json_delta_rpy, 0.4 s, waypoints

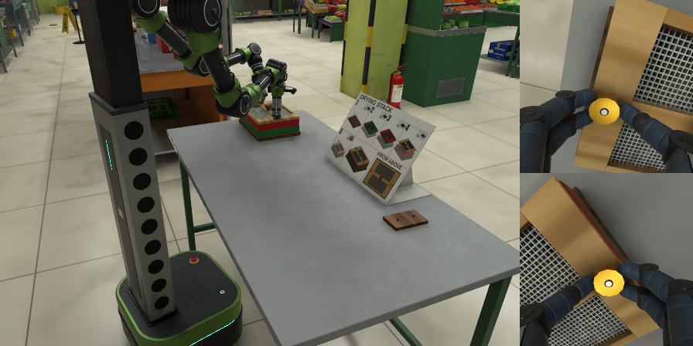R 608 63 113, 0 1 -100, -72 -69 -1, 23, tips 0 -19 144, 12 21 147, -12 19 146. L 667 284 113, 0 0 -100, -7 -100 0, 22, tips 0 20 144, 12 -20 146, -12 -19 146. Base. Camera -498 -1351 746, 51 72 -46, 81 -58 -1

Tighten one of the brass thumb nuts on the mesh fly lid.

{"right": {"position": {"x": -2.0, "y": 0.8, "z": -0.4}, "rotation": {"roll": -0.3, "pitch": 0.3, "yaw": 47.7}, "grip": 0.21, "thumb": {"thumb_x": 0.0, "thumb_y": -1.9, "thumb_z": -0.1}, "index": {"index_x": 0.0, "index_y": 1.2, "index_z": -0.2}, "middle": {"middle_x": 0.0, "middle_y": 2.0, "middle_z": -0.1}}, "left": {"position": {"x": 1.8, "y": 0.1, "z": -0.4}, "rotation": {"roll": 0.3, "pitch": 0.2, "yaw": 47.8}, "grip": 0.21, "thumb": {"thumb_x": 0.0, "thumb_y": 1.9, "thumb_z": -0.1}, "index": {"index_x": 0.0, "index_y": -1.3, "index_z": -0.1}, "middle": {"middle_x": 0.0, "middle_y": -1.2, "middle_z": -0.1}}, "base": {"forward": -0.2, "left": 0.2, "turn_left": 0.0}}
